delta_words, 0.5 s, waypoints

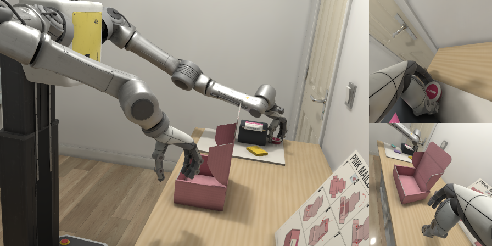R 9 407 884, 1 100 9, 88 -5 48, 54, tips 13 16 134, 24 86 136, 7 87 136, -12 87 131. L 454 533 1599, 0 100 0, -74 0 -67, 50, tips 13 -16 134, 26 -82 135, 7 -82 135, -11 -44 67. Base. Camera 559, 3 30 95, 100 -9 0

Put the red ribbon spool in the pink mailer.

R right 0 close 1t501500500m500500500r500500500 L up 35 close 15t501488499i500506499m500508499r500499494 B500500500
